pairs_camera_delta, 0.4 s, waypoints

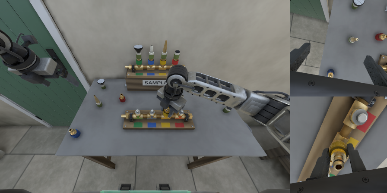R 104 73 483, 0 66 76, 66 57 -49, 35. L -340 -54 408, 0 36 93, 100 0 0, 110. Base. Head 0 49. Camera 495, 0 -66 -75

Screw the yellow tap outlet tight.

R: position x=+1 y=+0 z=+0 rotation rx=+0.0 ry=+1.5 rz=+1.8 grip=+19 | L: position x=+0 y=+0 z=+0 | head pan=-0.1 tilt=-0.1
